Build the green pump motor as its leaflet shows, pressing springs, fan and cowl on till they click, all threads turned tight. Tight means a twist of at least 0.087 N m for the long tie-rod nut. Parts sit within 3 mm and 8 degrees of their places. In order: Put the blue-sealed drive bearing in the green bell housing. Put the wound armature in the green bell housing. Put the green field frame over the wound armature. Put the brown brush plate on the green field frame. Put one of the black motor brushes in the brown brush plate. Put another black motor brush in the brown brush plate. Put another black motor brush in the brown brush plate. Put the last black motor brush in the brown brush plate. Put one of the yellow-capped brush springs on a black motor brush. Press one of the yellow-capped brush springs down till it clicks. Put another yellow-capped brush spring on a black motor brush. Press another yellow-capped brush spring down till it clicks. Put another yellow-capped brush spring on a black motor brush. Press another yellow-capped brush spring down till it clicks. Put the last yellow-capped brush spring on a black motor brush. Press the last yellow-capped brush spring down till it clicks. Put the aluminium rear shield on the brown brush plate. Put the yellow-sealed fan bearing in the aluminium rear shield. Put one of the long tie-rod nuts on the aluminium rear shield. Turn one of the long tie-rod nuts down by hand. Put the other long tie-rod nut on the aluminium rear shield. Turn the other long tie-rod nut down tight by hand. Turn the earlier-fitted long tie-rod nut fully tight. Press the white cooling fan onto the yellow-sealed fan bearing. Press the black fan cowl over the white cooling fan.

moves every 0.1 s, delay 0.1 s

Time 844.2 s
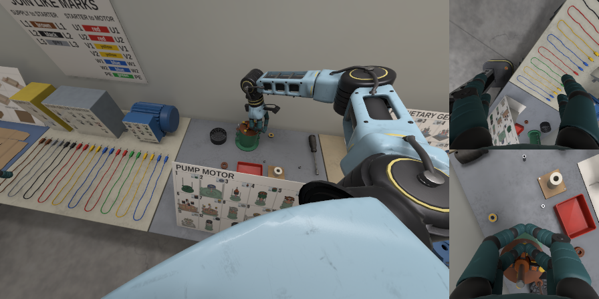C557 R541635365529594483447501415000t518496631i519508631m481507630r481495630e578557326 L375583271500600500457500590112t519566631i519434631m481434631r481566631e378542196 E474557

hold
hold
hold
hold
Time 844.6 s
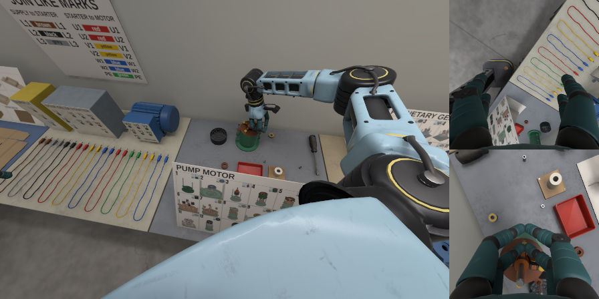C557 R541635365530594483447501415000t518495631i519508631m481507631r481494631e578557325 L376583271500600500457500590112t519566631i519434631m481434631r481566631e378542195 E474557

hold
Rt500500499i500498499m500498499r500503499
Rt500494500i500504500m500504500r500496500
Rt500488500i500510500m500510500r500489500
Rt500487501i500511501m500511501r500487501
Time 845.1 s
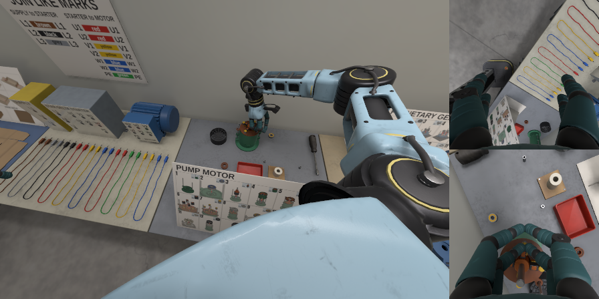C557 R541635365530594483447501415000t518493630i519508630m481508631r481494631e578557325 L376583271500600500457500590112t519566631i519434631m481434631r481566631e378542195 E474557

Rt500492500r500490500
Rt500497500m500504500r500495500
R501497499i500501500m500501500
R501492499
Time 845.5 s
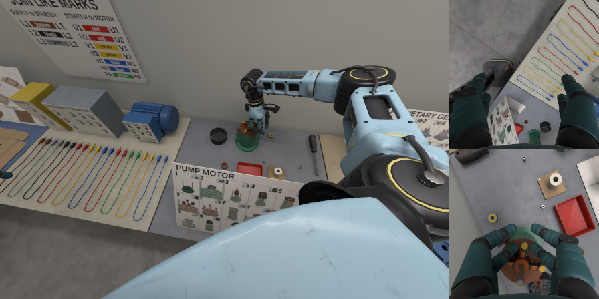C557 R541635365530594483447501415021t518481631i519518631m481518631r481482631e578557325 L376583271500600500457500590112t519566631i519434631m481434631r481566631e378542195 E474557

R501484499e502491500
R501476499t500501500r500501500
R501470499i500499500m500499500
R500469499
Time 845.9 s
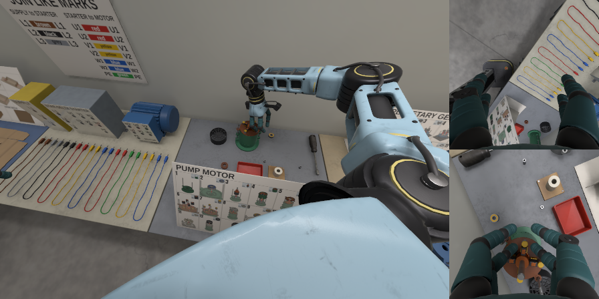C557 R541630365530594483447501415021t518481631i519519631m481518631r481481631e579555325 L376583271500600500457500590112t519566631i519434631m481434631r481566631e378542195 E474557

R500475499
hold
R501494499
hold
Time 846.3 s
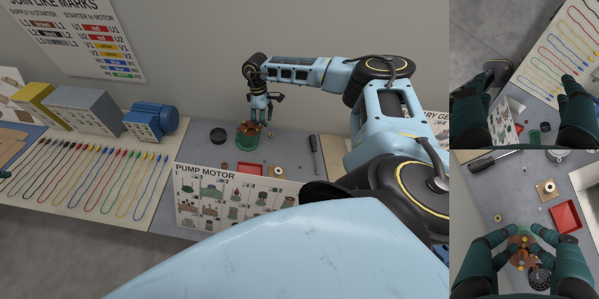C557 R541621365530594483447501415020t518482631i519518631m481518631r481482631e581552325 L375583271500600500457500590112t519566631i519434631m481434631r481566631e378542195 E474557

hold
hold
R505496495t500488500i500512500m500512500r500488500
R510493491t500476500i500524500m500524500r500476500
R517494483500499501500t500467500i500534500m500534500r500466500
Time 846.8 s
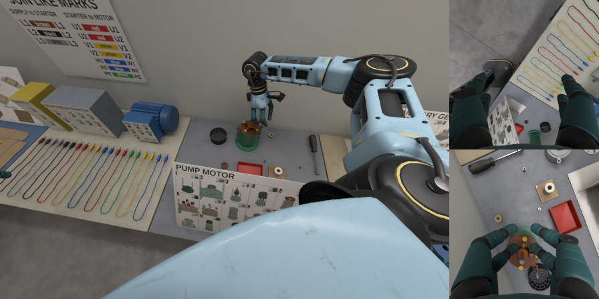C557 R541621365530594483447501415024t518480631i519520631m481520631r481480631e581551324 L376583271500600500457500590112t519566631i519434631m481434631r481566631e378542195 E474557

R523498477501498502500t500466500i500537500m500537500r500463500
R527504472501498503500i500526499
R529508469502497503500t500488499
R530511468502497504500
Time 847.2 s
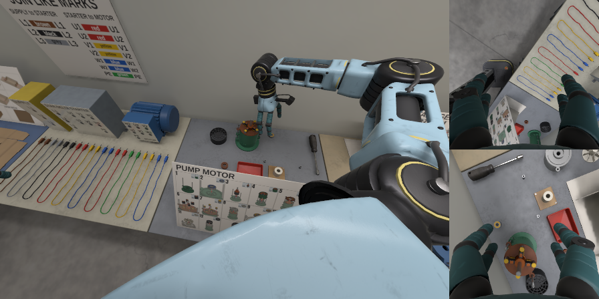C557 R548620358528595484448501414102t518440632i519558632m481558632r481441632e590551319 L376583271500600500457500590112t519566631i519434631m481434631r481566631e378542195 E474557

R529513468502497504500m500502499
R529514468502497505500
R528516468502496505500i500501500
R528517468502495506500
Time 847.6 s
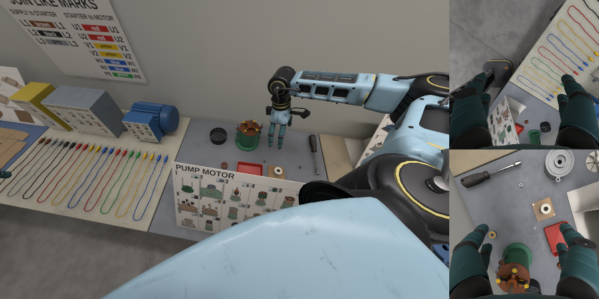C557 R557624348524596488452502413111t518436631i519563631m481564631r481436631e602552308 L375583271500600500457500590112t519566631i519434631m481434631r481566631e378542196 E474557

R527517468502495506500
R527517468502496506500
R526518468502496506500
R525518468502496506500
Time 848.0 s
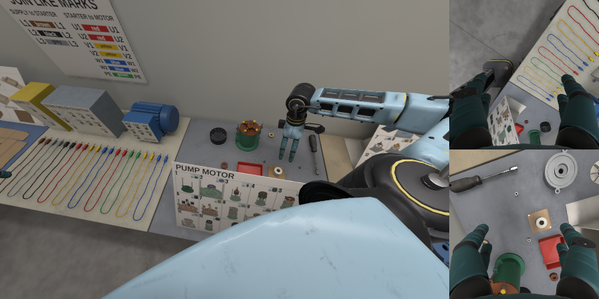C557 R566630337518598492457501410112t518436631i519564631m481564631r481436631e612552294 L375583271500600500457500590112t519566631i519434631m481434631r481566631e377542196 E474557

R525519467502495506500
R524519467502495506500
R524519467502495505500e510494457
R523519466502496505500e507494458
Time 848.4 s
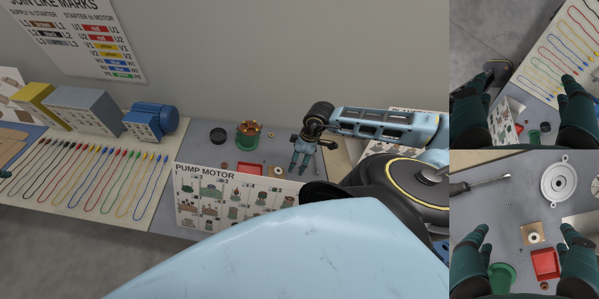C557 R575637326511599496461500408112t518436631i519564631m481564631r481436631e617550279 L375583271500600500457500590112t519566631i519434631m481434631r481566631e377542196 E474557

R522519465502496505500e504493459
R520519465501497505500e503490462
R520520465501497505500
R518520464501497504500
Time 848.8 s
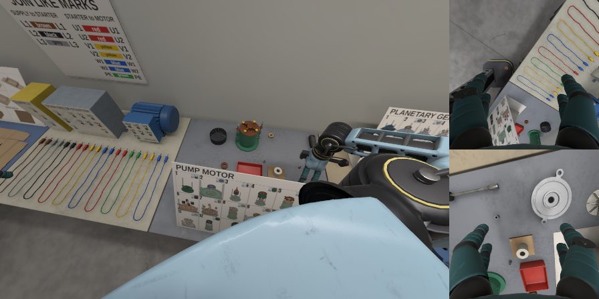C557 R582644315505600499466501406112t518436631i519564631m481564631r481436631e619548265 L375583271500600500457500590112t519566631i519434631m481434631r481566631e377542196 E474557

R517519464501497504500
R514517466
R511515469
R507512476
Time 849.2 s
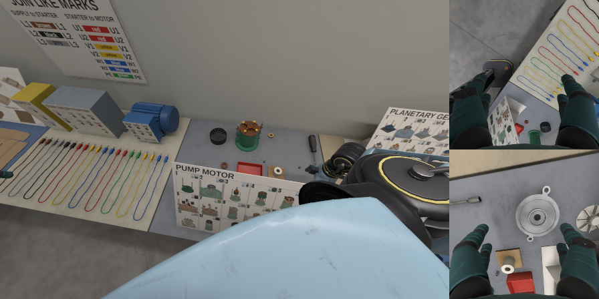C557 R588651303500600500469500405112t518436631i519564631m481564631r481436631e618544256 L375583271500600500457500590112t519566631i519434631m481434631r481566631e377542196 E474557

R504509481
R502505489
hold
hold
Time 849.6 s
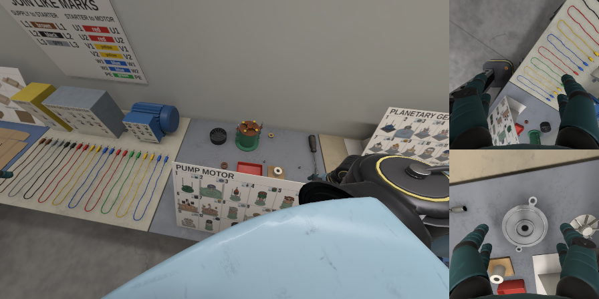C557 R589654296500600500469500405112t518436631i519564631m481564631r481436631e618543253 L375583271500600500457500590112t519566631i519434631m481434631r481566631e377542196 E474557

hold
R501513500e502505514
R501526500e503509531
R501534500e503511541
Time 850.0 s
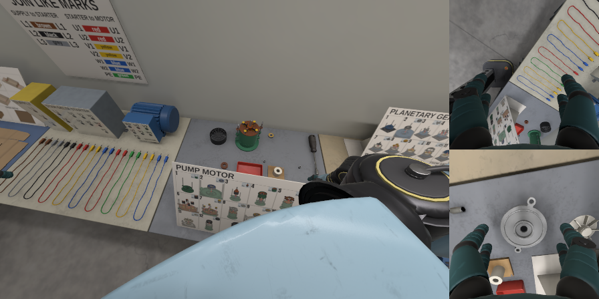C557 R589655296500600500469500405112t518436631i519564631m481564631r481436631e618543254 L375583271500600500457500590112t519566631i519434631m481434631r481566631e377542196 E474557

R500531500e502508539
R500520500e500506527
hold
hold
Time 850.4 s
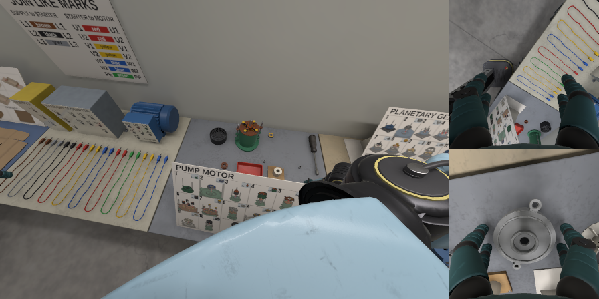C557 R590666296500600500469500405112t518436631i519564631m481564631r481436631e619547267 L375583271500600500457500590112t519566631i519434631m481434631r481566631e377542196 E474557

R500500498
hold
hold
Rt500505500i500495500m500495500r500504500
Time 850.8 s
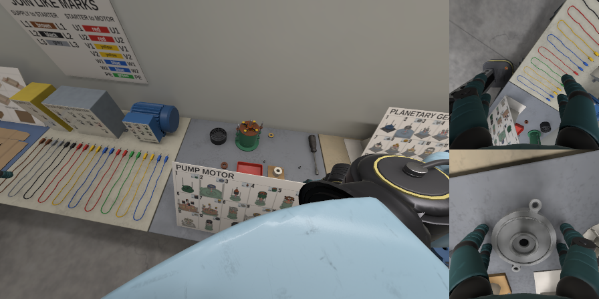C557 R590666296500600500469500405112t518436631i519564631m481564631r481436631e619547268 L375583271500600500457500590112t519566631i519434631m481434631r481566631e377542196 E474557

hold
Rt500505500m500495500r500504500
Rt500505500i500496500m500495500r500504500
Rt500505500i500496500m500495500r500504500
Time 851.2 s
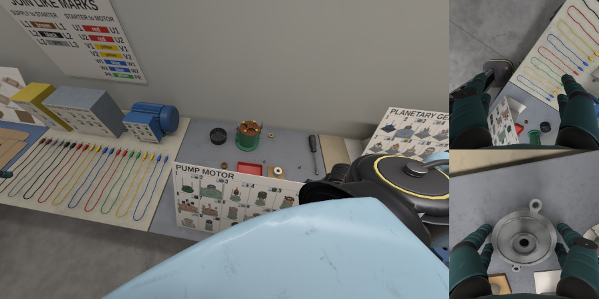C557 R589667296500600500469500405101t518442631i519559631m481559631r481440632e619547268 L375583271500600500457500590112t519566631i519434631m481434631r481566631e377542196 E474557

Rt500505500i500496500m500495500r500504500
Rt500505500i500496500m500495500r500503500
Rt500505500i500496500m500495500r500503500
Rt501500500i500496500m500495500r500503500
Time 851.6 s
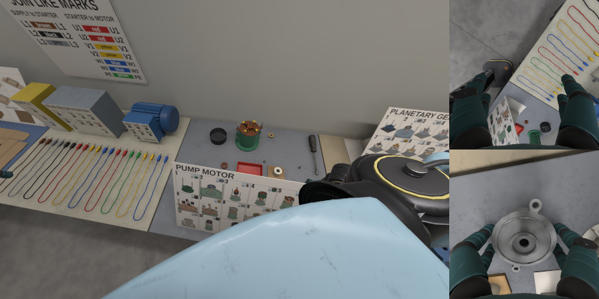C557 R589667296500600500469500405090t518448631i519554631m481553631r481445632e619547268 L375583271500600500457500590112t519566631i519434631m481434631r481566631e377542196 E474557

Rt500499500i500496500m500501500r500503500
Ri500501500m500501500r500503499
Rr500503499
Rt500509501i500488501m500487501r500510501
Rt500525500i500463497m500462497r500534499
Rt500538495i500443486m500443486r500555489
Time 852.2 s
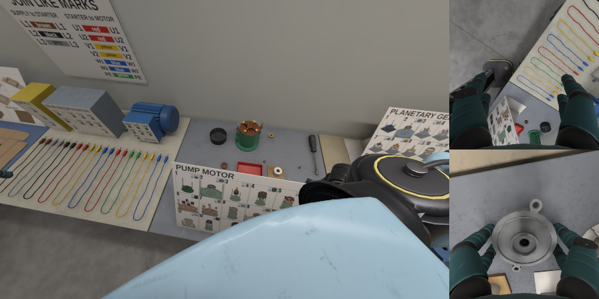C557 R589667296500600500469500405087t518449631i519552632m481552631r481449631e619547268 L375583271500600500457500590112t519566631i519434631m481434631r481566631e377542196 E474557

Rt500541493i500439482m500439482r500560484
R500493500
R500482501e500484493
R497471510500499500500m500440481e499480493
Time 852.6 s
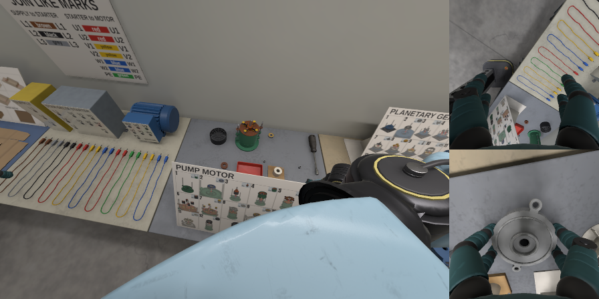C557 R589666296500600500469500405082t519452631i519550632m481549631r481451632e619547268 L375583271500600500457500590112t519566631i519434631m481434631r481566631e377542196 E474557

R491465524500497500500
R484464538500494500500
R479463548500492500500
R475463551500490501500
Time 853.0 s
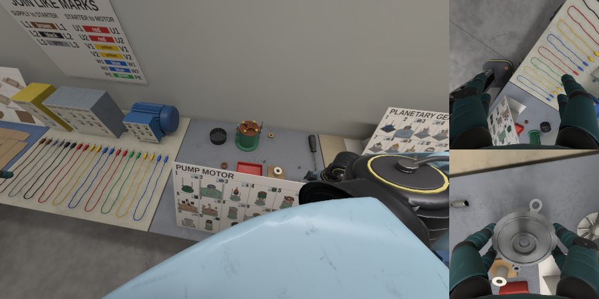C557 R587656303500600500472500404082t519452631i519550632m481549631r481451632e618541267 L375584271500600500457500590112t519566631i519434631m481434631r481566631e377542196 E474557

R474462552501489501500
R472462551501487500500
R471462550501487500500e497516526
R468463549500486500500e494516533
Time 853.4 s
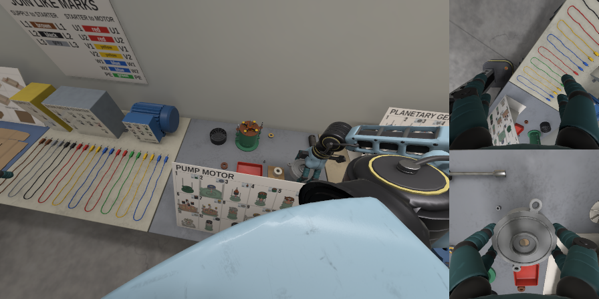C557 R579643321500600500485500401082t519452631i519550632m481549631r481451632e618543273 L375584271500600500457500590112t519566631i519434631m481434631r481566631e377542196 E474557

R467464549500486500500e491516538
R465465548500485500500
R463467548501485500500
R461469547501485501500
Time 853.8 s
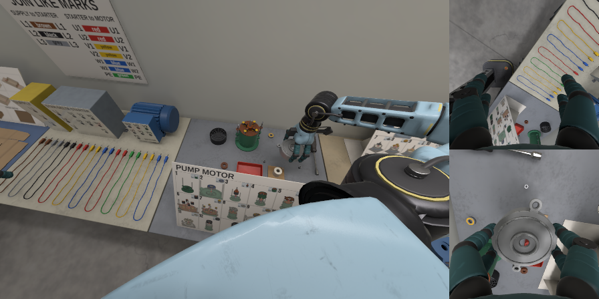C557 R568631338500600499501499400082t519452631i519550632m481549631r481451632e615548285 L375583271500600500457500590112t519566631i519434631m481434631r481566631e377542196 E474557

R459471547501486501500
R456474546501486500500
R453479545501487500500
R451486543501488500500
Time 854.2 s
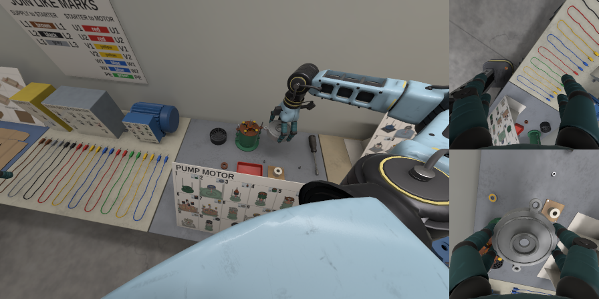C557 R554621354500600499519499402082t519452631i519550632m481549631r481451632e607552301 L375583271500600500457500590112t519566631i519434631m481434631r481566631e377542196 E474557

R449494541501490500500
R453502533501492500500e456506537
R461508524501494500500
R474509514
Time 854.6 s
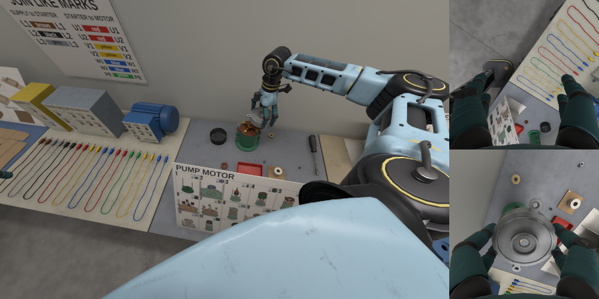C557 R537618369500600499531499405082t519452631i519550632m481549631r481451632e592556317 L375583271500600500457500590112t519566631i519434631m481434631r481566631e378542195 E474557

R487506506
hold
hold
hold
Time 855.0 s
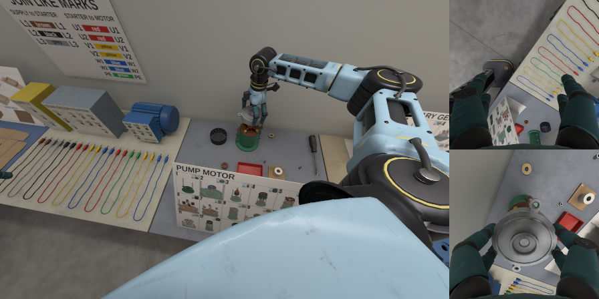C557 R530620373500600499534499406082t519452631i519550632m481549631r481451632e586557321 L376584271500600500457500590112t519566631i519434631m481434631r481566631e378542195 E474557

hold
R500512500501499500500
R500524500t499540493i501439482m501440482r501558484
R500533499i501439482m501440482r501558484
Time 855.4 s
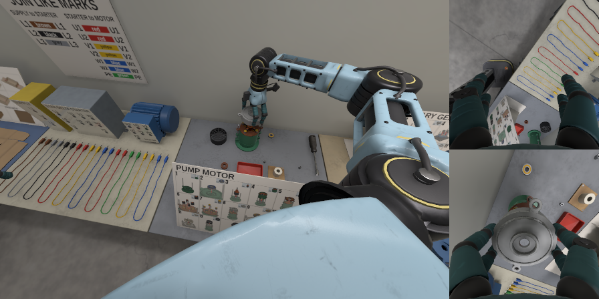C557 R530621373500600500534500406082t519452631i519550632m481549631r481451632e586557321 L375583271500600500457500590112t519566631i519434631m481434631r481566631e378542195 E474557

R500532499i501439482m501440482r501558484
R500526499i501439482m501440482r501558484
R500518499i501439482m501440482r501558484
R501509499i501439482m501440482r501558484
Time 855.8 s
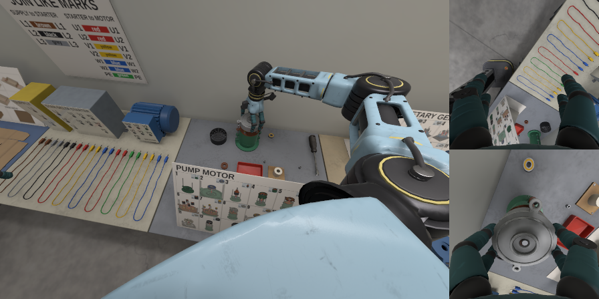C557 R530632373500600500535500406082t519452631i519550632m481549631r481451632e584560322 L375583271500600500457500590112t519566631i519434631m481434631r481566631e378542195 E474557

Ri501439482m501440482r501558484
R500502499i501439481m501440481r501558483
Ri501439481m501440481r501558483
Ri501439482m501439481r502558484
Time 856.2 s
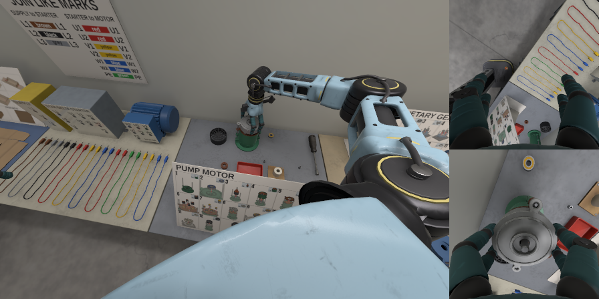C557 R530635373500600500535500406082t519452631i519550631m481549631r481451632e584561322 L375583271500600500457500590112t519566631i519434631m481434631r481566631e378542195 E474557

Ri502439482m502439482r502558484
R500500499i502439482m502440482r502558484
R500505499i502439482m502440481r502558484
R500508499i502439482m502439481r502558484
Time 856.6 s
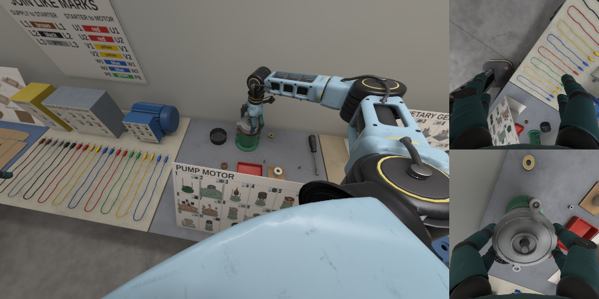C557 R530635373500600500535500406082t519452631i519550632m481549631r481451632e584561322 L375583271500600500457500590112t519566631i519434631m481434631r481566631e378542195 E474557

R500508500i502439482m502440482r502558484
R500506500i502439482m502440482r502558484
Ri502439481m502439481r502558483
Ri502439481m502439481r502558483
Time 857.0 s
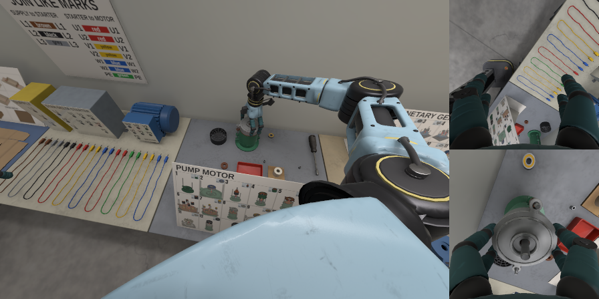C557 R530638373500600500535500406082t519452631i519550631m481550631r481451632e583562322 L375583271500600500457500590112t519566631i519434631m481434631r481566631e378542195 E474557

Ri502439482m502439482r502558484
Ri502439482m502439481r502558484
Ri502439482m502439481r502558484
Ri502439482m502439481r502558484
Rt499529497i502454492m502455492r502543493
Rt500508501i500486501m500486501r500513501
Rt500499500i500501500m500501500r500499500
Rt500497500i500503500m500503500r500496500
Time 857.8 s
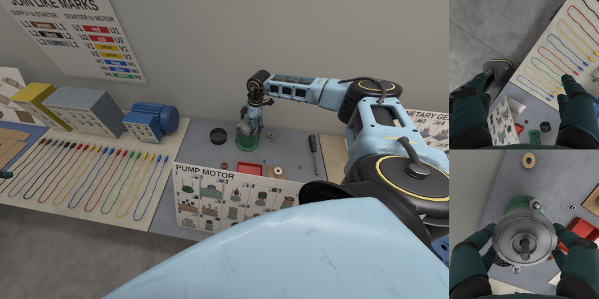C557 R530638373500600500535500406084t519451631i519551631m481551631r481450632e583563322 L375583271500600500457500590112t519566631i519434631m481434631r481566631e378542196 E474557

Rt500494500i500504500m500504500r500495500
Rt499488500i500509500m500509500r500489500
Rt499491500i500509500r500493500
Rt499496500i500504500m500504500
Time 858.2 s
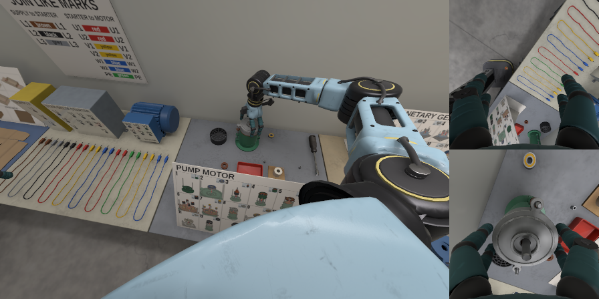C557 R530638373500600500535500406101t519441631i519559631m481558631r481442632e583563322 L375584271500600500457500590112t519566631i519434631m481434631r481566631e378542195 E474557

R501498498
R501493498i500498500
R500486499
R500475499
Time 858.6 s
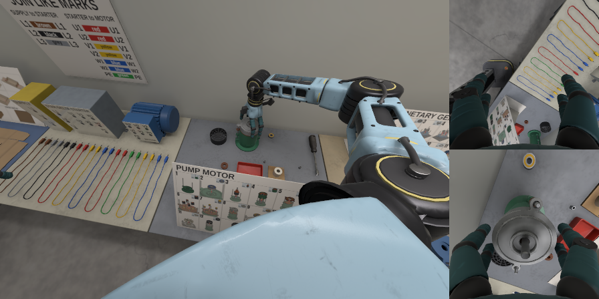C557 R530637373500600500535500406105t518440631i519560631m481560631r481440632e584562322 L376583271500600500457500590112t519566631i519434631m481434631r481566631e378542195 E474557

R500467500
R501464499
R501468499
R501479499
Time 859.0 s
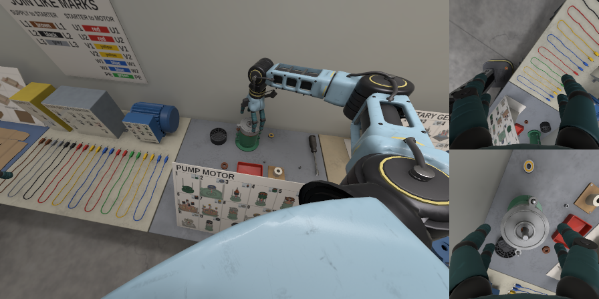C557 R530627373500600501535501406104t518440631i519560631m481560631r481440632e585559321 L376583271500600500457500590112t519566631i519434631m481434631r481566631e378542195 E474557

hold
hold
hold
R501498498t500501500i500499500m500499500
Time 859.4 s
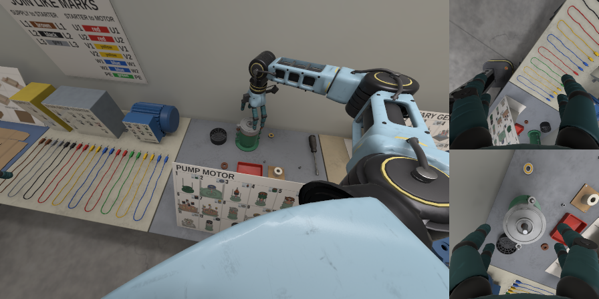C557 R530623373500600500535500406104t518440631i519560631m481560631r481440632e586558321 L375583271500600500457500590112t519566631i519434631m481434631r481566631e378542195 E474557

R507488495500503500500t500512500i500489500m500488500r500511500
R516479491500508500500i500489500
R533477488500518500500t500511500i500489500m500489500r500510500
R549482488500528500500t500511500i500489500m500489500r500510500
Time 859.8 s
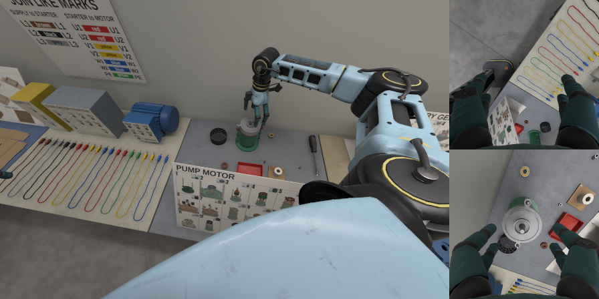C557 R533619372500600501530500405085t518450631i519551631m481551631r481449632e588557320 L376584271500600500457500590112t519566631i519434631m481434631r481566631e378542195 E474557

R557495491500536500500t500511500i500489500m500489500r500510500
R558507496499540500500t500511500i500489500m500489500r500510500
R553520501499542500500t500510500i500489500m500489500r500510500
R546528505499543500500t500505500i500495500m500495500r500510500
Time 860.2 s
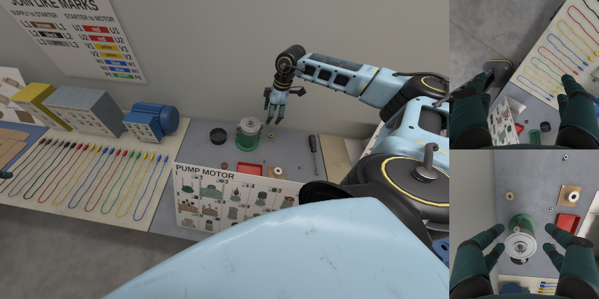C557 R551618369500600500488500401059t518463631i519539631m481539631r481460632e599554312 L375583271500600500457500590112t519566631i519434631m481434631r481566631e377542196 E474557

R539535509500544500500t500504500i500495500m500495500r500504500
R532539511500544500500i500496500m500496500r500505500
R525545514500543499500t500507498i500490498m500490498r500509498
R518550516501542499500t500501499i500498499m500499499r500502499e486512513
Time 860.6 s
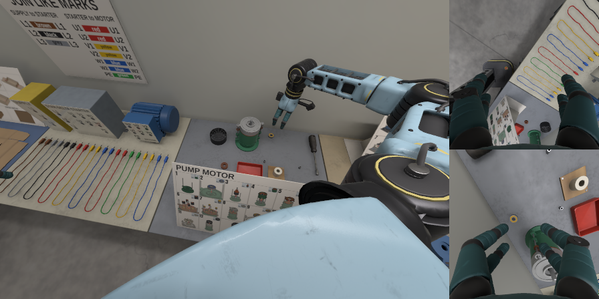C557 R564630373500600499440499420048t518469631i519532631m481532631r481467632e602556308 L375583271500600500457500590112t519566631i519434631m481434631r481566631e378542195 E474557

R508554519501540499500t500499500m500501500r500500499e477516520
R499554521501537500500m500502501r500498500
R492547519501528500500
R489537514501518500500
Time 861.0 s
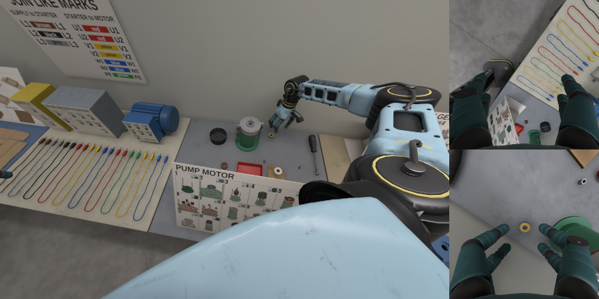C557 R567648379500600499410499456045t518469631i519531630m481531631r481469631e595561314 L375583271500600500457500590112t519566631i519434631m481434631r481566631e377542195 E474557

R491522508
R494510502501503499500
hold
hold
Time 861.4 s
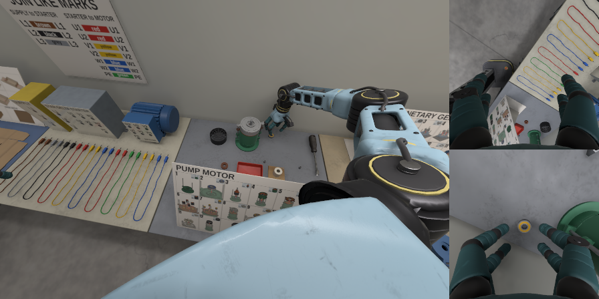C557 R565656382500600499406500466046t518469631i519531630m481531631r481469631e588566318 L376583271500600500457500590112t519566631i519434631m481434631r481566631e378542195 E474557

hold
R500499500
R500503500
R500511500
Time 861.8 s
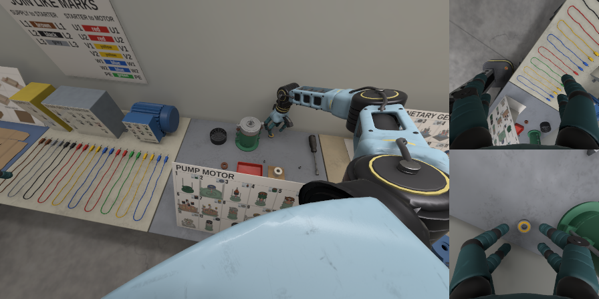C557 R565656382501600500406500466046t518469631i519531630m481531631r481469631e588566318 L375583271500600500457500590112t519566631i519434631m481434631r481566631e378542195 E474557

R500520499
R500527499
R500527499501500501500
R500523499
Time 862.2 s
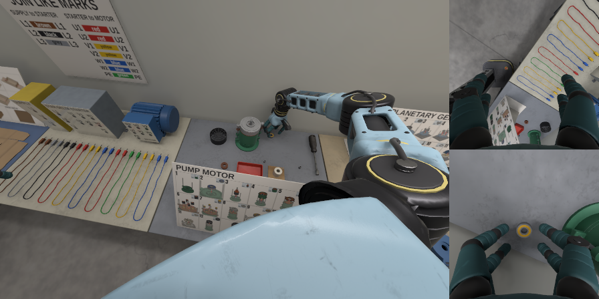C557 R565663383500600499406500466046t518469631i519531630m481531631r481469631e585569319 L375583271500600500457500590112t519566631i519434631m481434631r481566631e378542195 E474557

R500515499
R500508499
hold
hold
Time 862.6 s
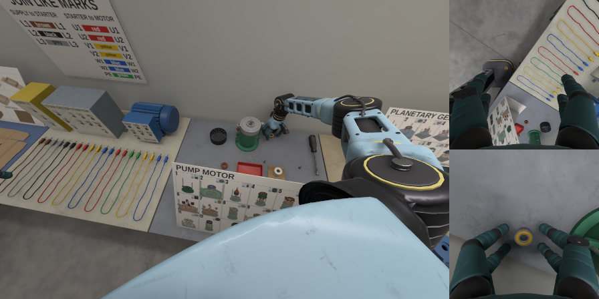C557 R564668383500600500406500466046t518469631i519531630m481531631r481469631e582573320 L375583271500600500457500590112t519566631i519434631m481434631r481566631e378542195 E474557

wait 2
Rt500505500i500496501m500495500r500505500
hold
Rt500505500i500496500m500495500
Rt500505500i500495500m500494500r500505500
